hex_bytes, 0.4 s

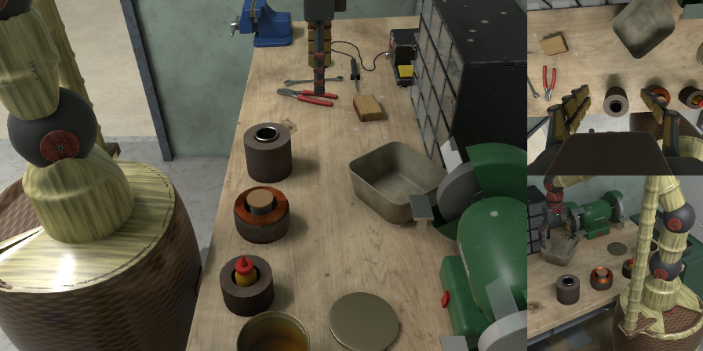R 73 451 843, 0 100 1, -10 1 -100, 102. Camera 693, -5 64 77, 100 8 0

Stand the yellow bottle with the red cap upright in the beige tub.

67FC498FD7EB81382BA33
